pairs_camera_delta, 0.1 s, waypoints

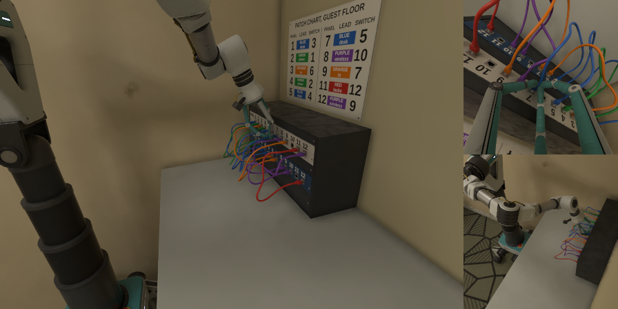R 128 -67 763, 43 74 51, -41 -34 84, 0, tips 0 -13 198, 3 1 199, -2 1 199. Base. Camera 1262, -6 -92 -40

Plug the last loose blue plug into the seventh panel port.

position x=+1 y=-1 z=+0 rotation rx=+0.5 ry=+0.4 rz=-0.9 grip=+74 thumb thumb_x=+0 thumb_y=+38 thumb_z=-18 index index_x=-49 index_y=-27 index_z=-35 middle middle_x=+48 middle_y=-28 middle_z=-36 | base forward=+0 left=+1 turn_left=+0.0
